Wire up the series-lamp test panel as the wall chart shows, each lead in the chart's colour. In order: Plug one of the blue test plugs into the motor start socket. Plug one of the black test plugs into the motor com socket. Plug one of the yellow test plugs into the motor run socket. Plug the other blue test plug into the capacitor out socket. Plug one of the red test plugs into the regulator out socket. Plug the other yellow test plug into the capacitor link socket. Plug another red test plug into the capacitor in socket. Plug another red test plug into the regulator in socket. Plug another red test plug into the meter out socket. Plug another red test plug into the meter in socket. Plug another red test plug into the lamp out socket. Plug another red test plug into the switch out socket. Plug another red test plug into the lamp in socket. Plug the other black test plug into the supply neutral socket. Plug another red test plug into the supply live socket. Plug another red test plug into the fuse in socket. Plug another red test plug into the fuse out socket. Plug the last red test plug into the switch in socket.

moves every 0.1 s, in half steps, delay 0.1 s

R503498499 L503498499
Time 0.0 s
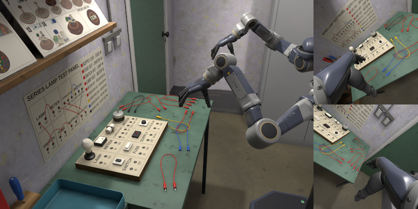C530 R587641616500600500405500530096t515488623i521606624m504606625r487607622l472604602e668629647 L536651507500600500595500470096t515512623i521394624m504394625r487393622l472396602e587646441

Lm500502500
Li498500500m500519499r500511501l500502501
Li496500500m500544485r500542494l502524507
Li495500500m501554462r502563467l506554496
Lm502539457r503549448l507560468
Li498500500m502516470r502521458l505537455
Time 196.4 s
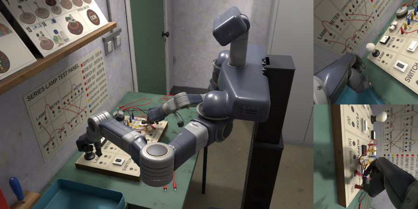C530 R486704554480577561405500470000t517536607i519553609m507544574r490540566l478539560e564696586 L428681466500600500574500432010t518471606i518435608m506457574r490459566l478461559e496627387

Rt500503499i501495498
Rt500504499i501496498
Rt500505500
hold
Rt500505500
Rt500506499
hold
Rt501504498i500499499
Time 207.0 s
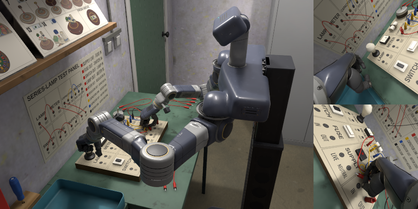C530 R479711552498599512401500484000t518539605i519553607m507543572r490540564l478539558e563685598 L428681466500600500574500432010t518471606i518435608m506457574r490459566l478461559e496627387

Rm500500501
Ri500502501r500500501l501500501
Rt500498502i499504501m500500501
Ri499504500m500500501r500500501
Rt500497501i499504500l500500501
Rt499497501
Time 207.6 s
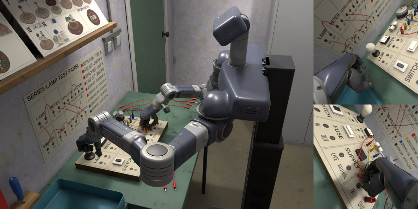C530 R479711552498599512401500484000t518538605i519556607m507543574r490540565l479539559e563685598 L428681466500600500574500432010t518471606i518435608m506457574r490459566l478461559e496627387

R502502501t500497502i500503501
R502506501
R502508501t500498502
R504508501501502498500i499501501
Rt500497503
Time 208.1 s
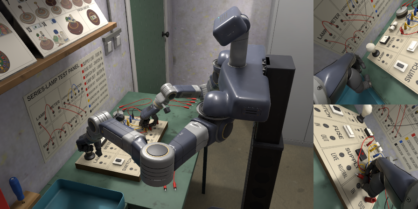C530 R479711552498599512401500484000t517537605i519559608m507543574r490540566l479539560e563686598 L428681466500600500574500432010t518471606i518435608m506457574r490459566l478461559e496627387

Rt500498502i499500500
Rt501501500i501497498m500500498r500500499l500500498
Rt501503500i501496498m500500497r500500497l501500497
Rm500500497
R502504501m500500497r500500497l501501497
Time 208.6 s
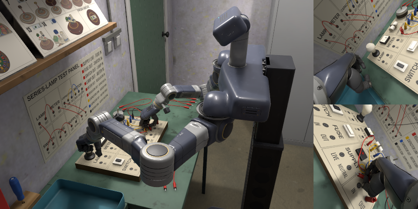C530 R479711552499599512401501485000t518540603i519556606m507543572r490540564l479539558e563686598 L428681466500600500574500433010t518471606i518435608m506457574r490459566l478461559e496627387

Rm500500497r500500497
Rm500500497l500500498
Ri500498500m500500497r500500497l500500498
Rt500498502i500499500m500500497
R502504501i500500501m500501498r499501499l500501499
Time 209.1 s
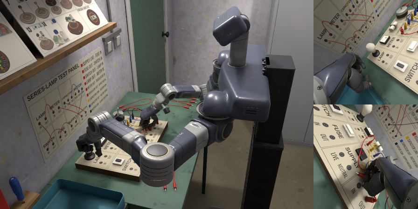C530 R479711552499599512401501485000t518541603i519555606m507544567r491540560l479540554e563686598 L428681466500600500574500433010t518471606i518435608m506457574r490459566l478461559e496627387

R506506500t500497503m500500501l500501500
R514506497m500500503r500501502l500500502
R522504494500502500500m500500503r500500503
R524504492t500496503i500500501m500500503r500500503l500499503
R523506490500502500500m500500503r500500503
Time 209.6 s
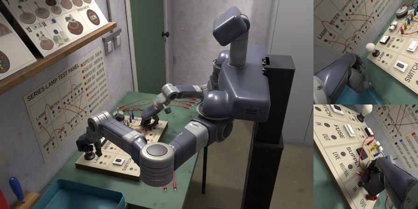C530 R482711552498599512401500486000t518540604i519557608m507544569r490541561l479540555e565687598 L428681466500600500574500432010t518471606i518435608m506457574r490459566l478461559e496627387

R522506487501502498500i500499500m500500503l500500502
R521504489501504498500
R518502488
R514502486500502500500
R512500485500502500500
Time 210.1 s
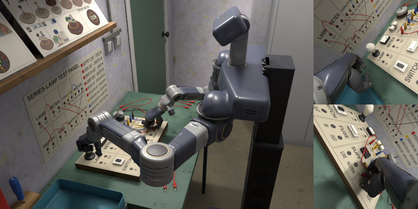C530 R486712549499599512401500489000t517536606i518559609m507544572r490541564l478540558e566689596 L428681466500600500574500432010t518471606i518435608m506457574r490459566l478461559e496627387

R511500483500502500500
R511500483500502500500m499500501r500499501l501499501
R509500482500502500500
R505500481500502500500
R504500484500502500500
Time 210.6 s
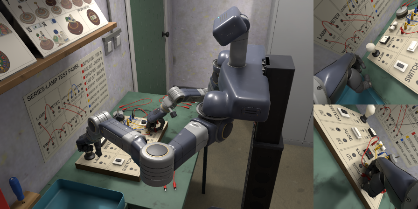C530 R488712544499599512400500491000t517536607i518558608m506544573r490540565l479539559e564691593 L428681466500600500574500432010t518471606i518435608m506457574r490459566l478461559e496627387

hold
hold
Rt500502499
Rm500500499r500500499l500501499
hold
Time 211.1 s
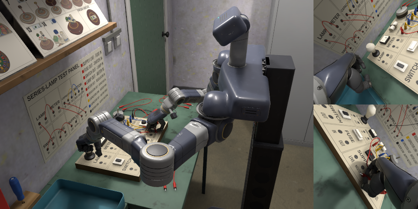C530 R488712543499599512400500491000t517536606i518558608m506544573r490540565l479539559e564691593 L428681466500600500574500433010t518471606i518435608m506457574r490459566l478461559e496627387

Rt501499500i500501499m500500501r500500501l500500501
Rt500495500i499505499
R502498501t500493501i499506499m500500502r500500502
Ri499505500
Rt500498500
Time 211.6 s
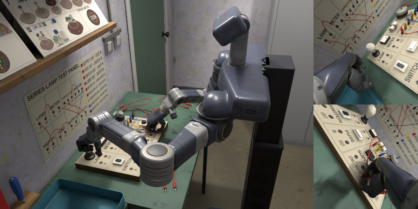C530 R488712543499599512400500491008t517530607i518563607m506544574r490540566l479539559e564691593 L428681466500600500574500433010t518471606i518435608m506457574r490459566l478461559e496627387

hold
hold
R503498499
R503496499
R501494503498498499500
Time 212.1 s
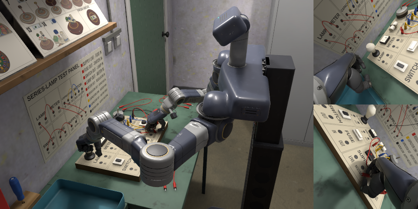C530 R488712542499599512400500491009t517530607i518565608m506544574r490540566l479539559e563691593 L428681466500600500574500433010t518471606i518435608m506457574r490459566l478461559e496627387

R502490505494494500500
R506484511492492499500
R509480516487488499500e524486520
R508482518487486499500
R506484517490488498500
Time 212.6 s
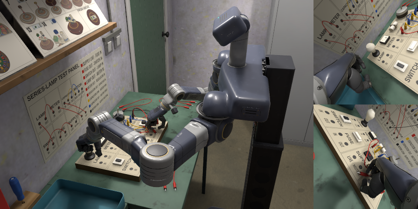C530 R489708545500600505401500484009t517530607i518565608m506544574r490540566l479539559e568688597 L428681466500600500574500432010t518471606i518435608m506457574r490459566l478461559e496627387

R505488510493494497500
R502494505496498499500
hold
hold
R494508498500488500500
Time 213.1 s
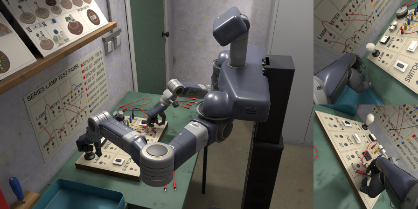C530 R490706547501600500402501479009t517530607i518565608m506544574r490540566l479539559e570687598 L428681466500600500574500433010t518471606i518435608m506457574r490459566l478461559e496627387

R487514495500476500500
R485516494500472500500
R485516494499474502500
R491520496499484502500
R501524498
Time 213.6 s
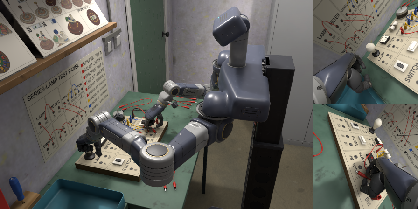C530 R486710545500600501408500460009t517530607i518565608m506544574r490540566l479539559e569686599 L428681466500600500574500433010t518471606i518435608m506457574r490459566l478461559e496627387

R504520500
R503512499
R502506501
Ri500500501
hold
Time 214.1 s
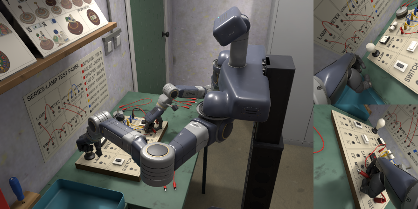C530 R486714545500600500409500459009t517530606i518565607m506544574r490540566l479539559e571687598 L428681466500600500574500433010t518471606i518435608m506457574r490459566l478461559e496627387

hold
Rt500504500i500496501
Rt500505500
Ri500495500
R504506501i501495500
Rt500501500i501495500
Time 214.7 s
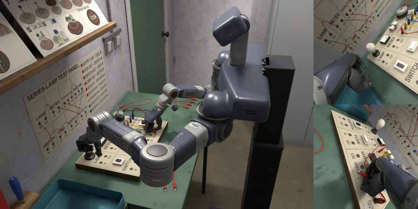C530 R485713545499600500409499459004t518534606i518563608m506543574r490540566l479539559e570687598 L428682466500600500574500433010t518471606i518435608m506457574r490459566l478461559e496627387

Rt500501500i501495500
Rt500502500i500495500
Rt500502500i500495500
Rt500501500i500497500
Rt501504497i501494497m500500499r500500499l500500499
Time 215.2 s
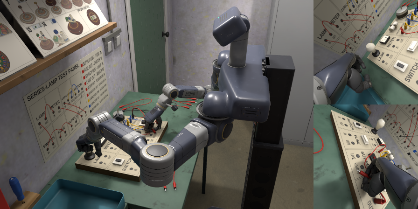C530 R485713545499600500409499459001t517536607i518560608m506543574r490540566l479539559e570687598 L428681465500600500574500433010t518471606i518435608m506457574r490459566l478461559e496627387

Rt501510494i502489494m500500497r500500497l500500497
Rt502514491i503485491l501500497
Rt502512493m500500497r500500497
Ri503486493m500500497r500500497l501501498
R506502500m500500497l500500498
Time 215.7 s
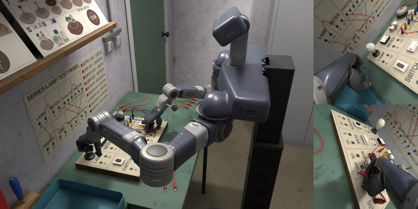C530 R485714545499600500409499459000t518538604i519559607m506543570r490540563l479539556e571687598 L428681466500600500574500432010t518471606i518435608m506457574r490459566l478461559e496627387

R506488502m500500497r500500497l500500498
R504468506t501512493m500500497r500500497l500500498
R503440514507504503500e472466523
R505424521517508507500i503486492m500500497r500501498l500501498e461456528
R506432522528514511500e456458524
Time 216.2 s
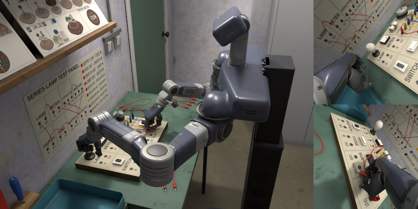C530 R486705547499600504408500461000t518538605i518558607m506544566r491540559l479540553e566681602 L428681466500600500574500432010t518471606i518435608m506457574r490459566l478461559e496627387

R506450522536520512500e448460518
R504462523541522512500m500501499r499501499l500501499
R504470523541524512500
R505480521541524510500
R505486521542522508500m500501499r500501499
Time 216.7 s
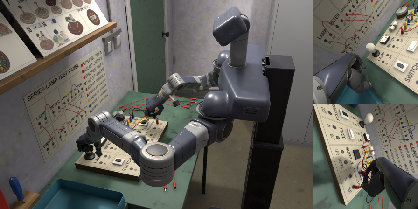C530 R487693555493592539402501480000t518538605i518558607m506544563r490541557l478541551e550672604 L428681466500600500574500433010t518471606i518435608m506457574r490459566l478461559e496627387

R505492521543522504500
R505498519543522504500
R504504512535518503500e441468481
R504508506525512501500e439426491
R505510504522510498500e425376490
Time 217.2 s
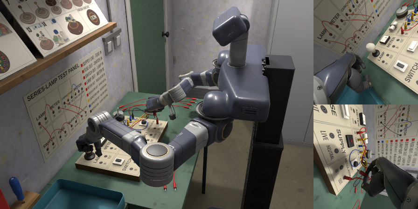C530 R488692561499572569400500499000t518538605i518558607m506545562r490542556l478541551e532660600 L428681466500600500574500433010t518471606i518435608m506457574r490459566l478461559e496627387

R504514506522512498500e420366469
R502526505524514499500e425394449
R503538503522514498500e436436434
R503546499513510499500e454472441
R501550496506504500500e470494460
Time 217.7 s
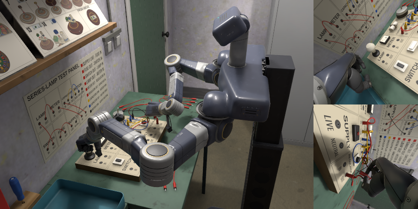C530 R488698562509555583400501510000t517538605i518558607m506545562r490542556l478541551e514637587 L428682465500600500574500433010t518471606i518435608m506457574r490459566l478461559e496627387

R503542497e483506476
R503528497
R503514499
hold
R504502500498500499500
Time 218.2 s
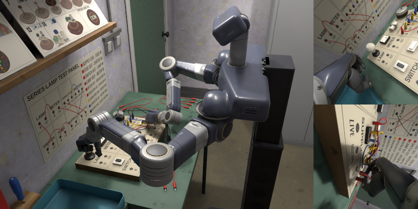C530 R488706561509554584401500511000t516538605i518558607m506545562r490542556l478541551e511638583 L428681466500600500574500432010t518471606i518435608m506457574r490459566l478461559e496627387

hold
R503500499
R503496499
R501494498
R496494499
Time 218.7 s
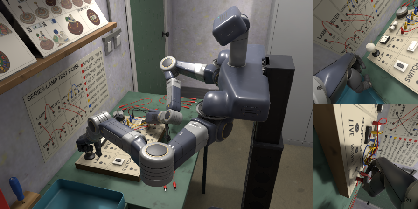C530 R488705561510555583401501511000t517538605i518558607m506545562r490542556l478541551e512638583 L428681466500600500574500432010t518471606i518435608m506457574r490459566l478461559e496627387

R494498500
R498502499
R501504498
R503504497
R507504494
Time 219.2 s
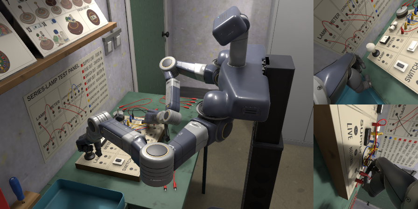C530 R487706560510554583401501511000t517538605i518558607m506545562r490542556l478541551e511639582 L428681466500600500574500433010t518471606i518435608m506457574r490459566l478461559e496627387

R506506496
R503508499
hold
hold
hold
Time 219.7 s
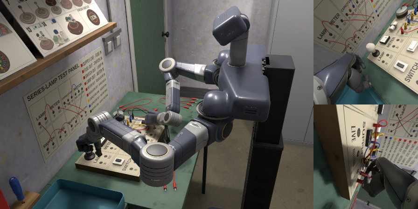C530 R487707560509554583401500511000t516538604i518558608m506545562r490542556l478541551e511640582 L428681466500600500574500432010t518471606i518435608m506457574r490459566l478461559e496627387

hold
R504500495
R506498491498500499500t503510495i502488493r500501499
R505498487496500500500t503509496i502489494
R506498485493500502500t503508497i502490495
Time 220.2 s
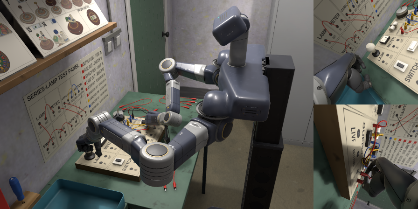C530 R487706559510555583401501511000t515538605i518558608m506545562r490543556l478541551e511640581 L428681466500600500574500433010t518471606i518435608m506457574r490459566l478461559e496627387

R506498485489500502500e499490502
R506498485485500500500t503508496e500480504
R506500485480498501500e504478506
R506502485478500502500t503507496i502491495e509484516
R506502490484500502500
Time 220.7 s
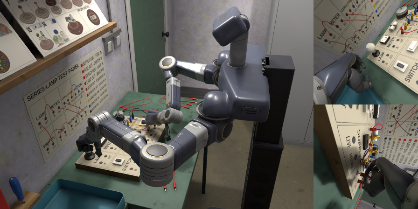C530 R488706555508565575401500511000t516537606i518558608m506545562r490543556l478541551e512636583 L428681466500600500574500432010t518471606i518435608m506457574r490459566l478461559e496627387

hold
hold
hold
R504504500t502513493i502486491m500500501r500500501
R505510498t503519488i504480486
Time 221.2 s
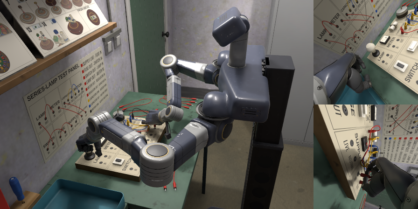C530 R488706554508569572401500511000t517537606i519559609m506545562r490543556l478541551e512636584 L428681466500600500574500433010t518471606i518435608m506457574r490459566l478461559e496627387

R506516496t503520487i502479485
R508516497
R507510498r499500499
R509512499i504478484
R507514498499500497500
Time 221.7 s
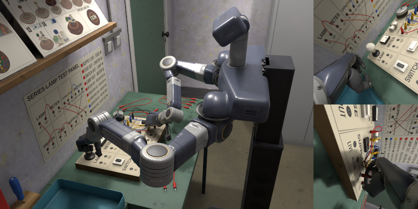C530 R488708553507569572401499511000t515538605i519559609m506545563r490543556l478541551e511638583 L428681465500600500574500433010t518471606i518435608m506457574r490459566l478461559e496627387

R504516500
R506516500
R506516500
R506512500
R506514500
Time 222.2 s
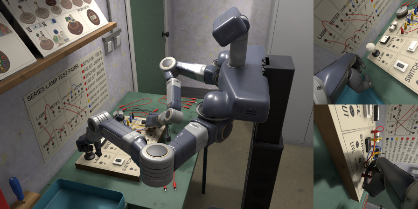C530 R488710553508569572401499512000t515538605i518559609m506545563r489543556l478541551e511639583 L428681466500600500574500432010t518471606i518435608m506457574r490459566l478461559e496627387

hold
R506514500
hold
hold
R504506500t505517489i504480486r500500501
R502500501t504508496i502489493m500499504r500499502l500499501
